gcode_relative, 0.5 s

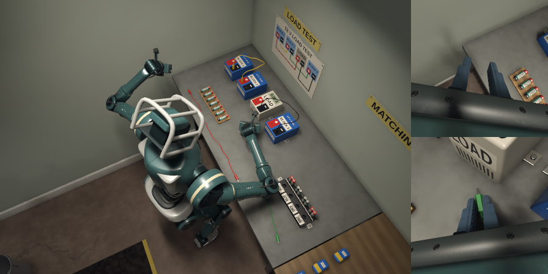R 534 22 18, 54 41 -74, 61 -79 0, 13. L 345 530 222, 55 39 -74, 58 -81 0, 30. Base. Camera -141 -594 1471, 25 43 -87, 77 -63 -9

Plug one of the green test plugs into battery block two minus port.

T1 G91 G1 X-18.3 Y6.8 Z42.5 A-11.0 B-6.9 C14.3 S0.3
